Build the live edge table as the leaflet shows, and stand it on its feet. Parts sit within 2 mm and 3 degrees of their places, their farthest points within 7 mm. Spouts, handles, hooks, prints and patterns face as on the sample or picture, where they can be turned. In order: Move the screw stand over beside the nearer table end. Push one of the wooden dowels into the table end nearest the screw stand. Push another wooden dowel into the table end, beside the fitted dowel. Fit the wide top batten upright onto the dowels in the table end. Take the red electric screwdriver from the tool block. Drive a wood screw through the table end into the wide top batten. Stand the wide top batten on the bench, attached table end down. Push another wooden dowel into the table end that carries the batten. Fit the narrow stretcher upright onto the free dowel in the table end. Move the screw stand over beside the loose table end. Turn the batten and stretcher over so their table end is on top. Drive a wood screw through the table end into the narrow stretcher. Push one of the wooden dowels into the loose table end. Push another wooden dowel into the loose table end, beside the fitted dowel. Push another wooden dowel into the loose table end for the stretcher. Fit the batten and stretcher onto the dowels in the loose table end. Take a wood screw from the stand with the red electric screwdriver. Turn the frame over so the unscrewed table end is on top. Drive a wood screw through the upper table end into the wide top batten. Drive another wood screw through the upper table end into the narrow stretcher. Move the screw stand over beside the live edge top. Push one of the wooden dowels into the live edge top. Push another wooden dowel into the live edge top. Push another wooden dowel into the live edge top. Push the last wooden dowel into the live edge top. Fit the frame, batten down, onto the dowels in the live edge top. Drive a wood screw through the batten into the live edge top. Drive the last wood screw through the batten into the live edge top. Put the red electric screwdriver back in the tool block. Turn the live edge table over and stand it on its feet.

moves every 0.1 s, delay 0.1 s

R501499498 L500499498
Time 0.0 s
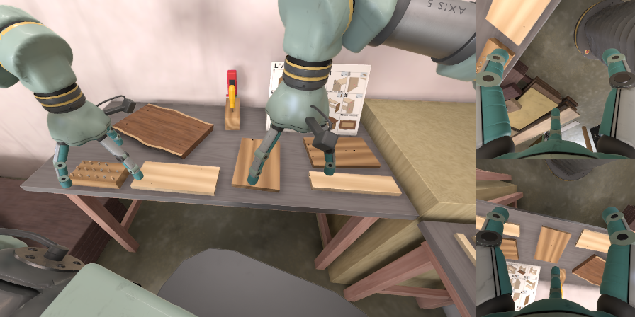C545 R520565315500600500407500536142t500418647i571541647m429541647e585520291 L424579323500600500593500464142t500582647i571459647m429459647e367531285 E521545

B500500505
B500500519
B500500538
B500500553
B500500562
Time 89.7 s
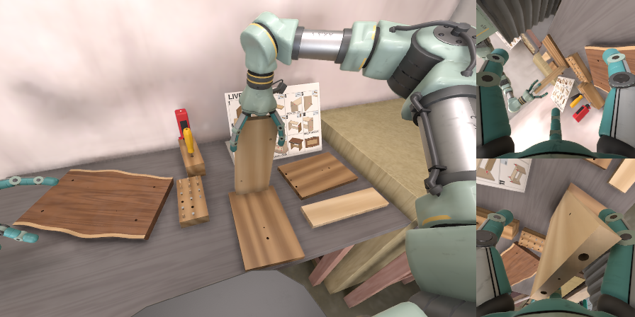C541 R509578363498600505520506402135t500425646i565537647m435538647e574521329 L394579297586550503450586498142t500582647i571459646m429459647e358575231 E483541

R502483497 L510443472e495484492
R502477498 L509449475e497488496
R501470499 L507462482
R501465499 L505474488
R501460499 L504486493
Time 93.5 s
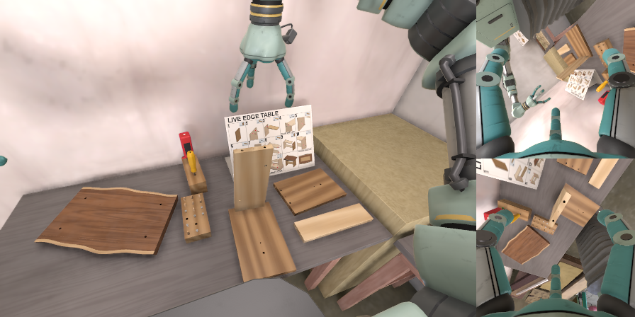C541 R510549362498600505520506402135t500425646i565537647m435538647e569504323 L397560288587550503450587498142t500582647i571459646m429459647e356568226 E483541

B492498453
B490498442
B489497433
B488497428
B488497425
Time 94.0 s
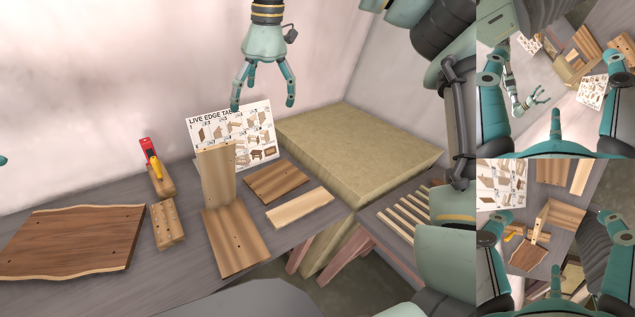C541 R510549362498600505520506402135t500425646i565537647m435538647e566504324 L397560288586550503450586498142t500582647i571459646m429459647e355569224 E483541

B488498425
B488498429
B489498436
B491498444
B493498455
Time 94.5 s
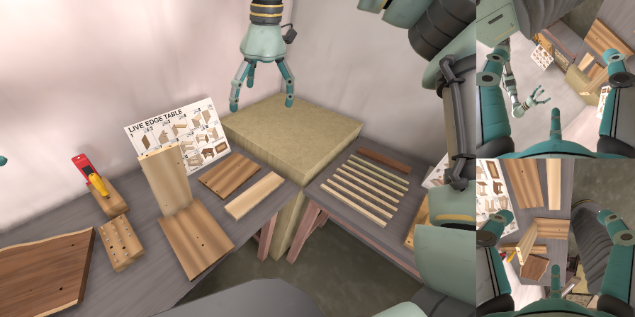C541 R509549362498600505520506402135t500425646i565537647m435538647e569505322 L396560288586550503450586498142t500582647i571459646m429459647e355568228 E483541

B495498468
B497499483
B500500492
B501501488
B502502474
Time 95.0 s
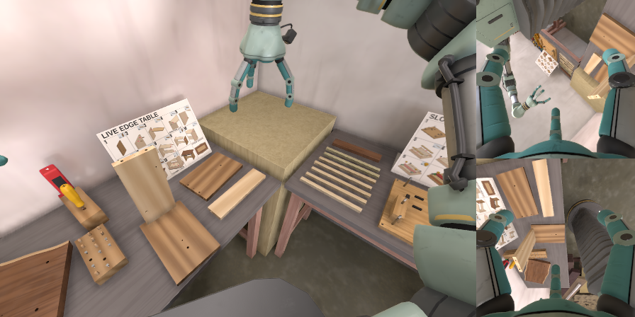C541 R509549363498600505520506402135t500425646i565537647m435538647e569505322 L396560288586550503450586498142t500582647i571459646m429459647e356568228 E483541

B502503459
B503503446
B503503437
B504504430
B505504426
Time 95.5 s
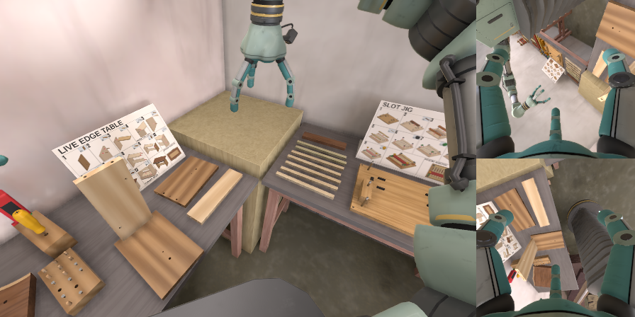C541 R510549363498600505520506402135t500425646i565537647m435538647e570505322 L397560288586550503450586498142t500582647i571459646m429459647e356569228 E483541

B505504424
B504504427
B503504432
B503504439
B503503449
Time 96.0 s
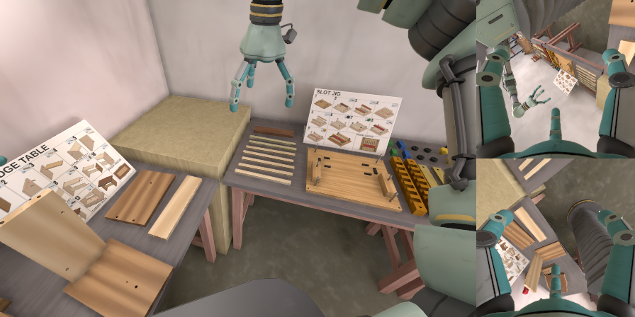C541 R510549362498600505520506402135t500425646i565537647m435538647e570504321 L397560288586550503450587498142t500582647i571459646m429459647e356568227 E483541

B503502461
B502501476
B500501490
hold
hold
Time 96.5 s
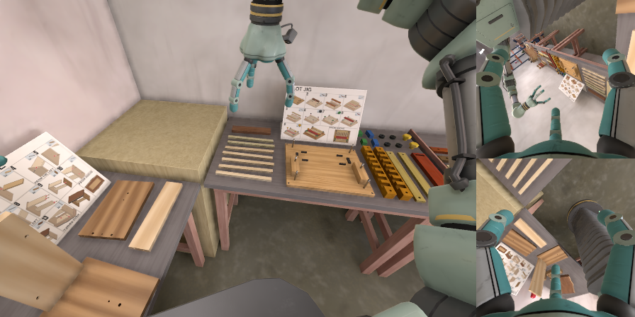C541 R509549362498600505520506402135t500425646i565537647m435538647e569504321 L396560288586550503450586498142t500582647i571459646m429459647e356568227 E483541

hold
hold
hold
E501500
E514498
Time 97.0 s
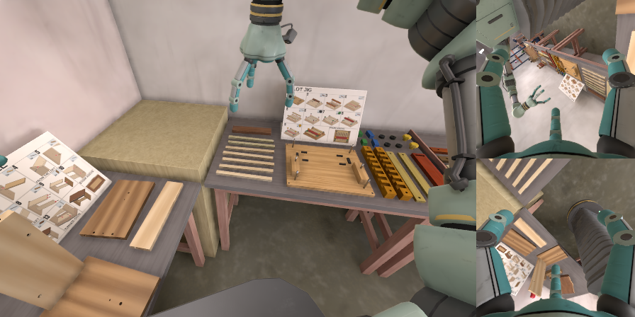C541 R510549362498600505520506402135t500425646i565537647m435538647e569505322 L397560288586550503450586498142t500582647i571459646m429459647e356569228 E483541

E538494
E570490
E602486
E629482
E647480
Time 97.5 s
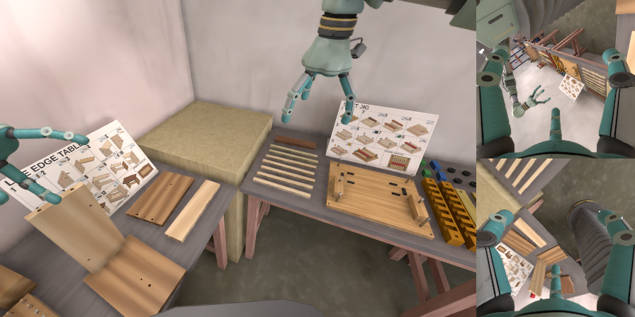C538 R568550343500600506475506403135t500425646i565537647m435538647e604506280 L434561326579550465454586521142t500582647i571459646m429459647e370570290 E509538

E657478
R501499498 E657478
E647479
E628482
E601486
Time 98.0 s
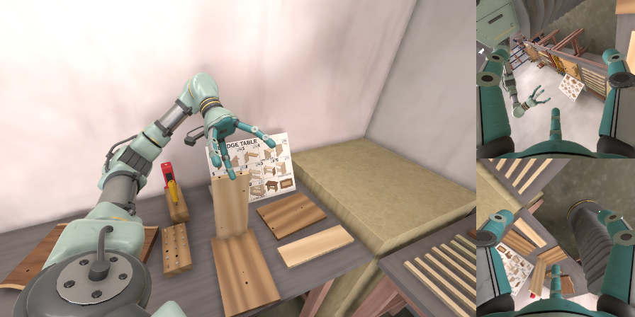C532 R627553266504600504417506444135t500425646i565537647m435538647e612508195 L515564343536550421479587546142t500582647i571459646m429459647e444572357 E550532

E568491
hold
hold
hold
hold
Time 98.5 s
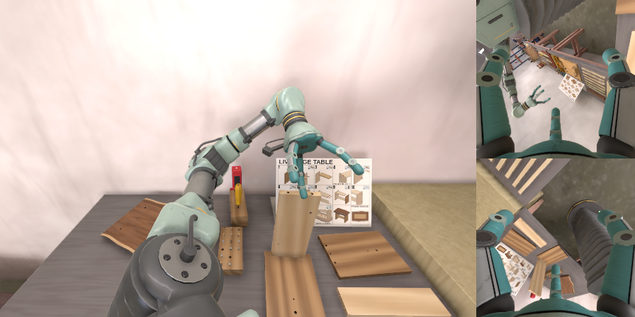C530 R633554235505600503406506465135t500425646i565537647m435538647e601509169 L542564335516550415491587549142t500582647i571459646m429459647e476573366 E564530

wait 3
L497498501504500500500t500491500i492504500m507504500
L495498506509501501500t500488500i489506500m511506500
L491497514515501502500t500489500i490506500
L487497523520501502500t500492500i490506500m509505500
L482496533524501502500t500494500i490506500m510506500
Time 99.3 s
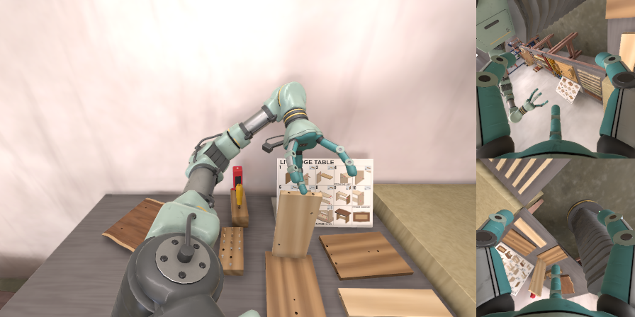C530 R632554235505600503406506465135t500425646i565537647m435538647e601509169 L539565341514564424490577563121t500569647i559466647m441466647e475566367 E564530

L478496541526502503500t500495500i490506500m510506500
L477497542523502503500t500494500i490506500m510505500
L479497539519502502500t500493500i490506500m510506500
L481498536516502502500t500492500i490506500m510506500
L481498536514501502500t500492500i496502500m504502500
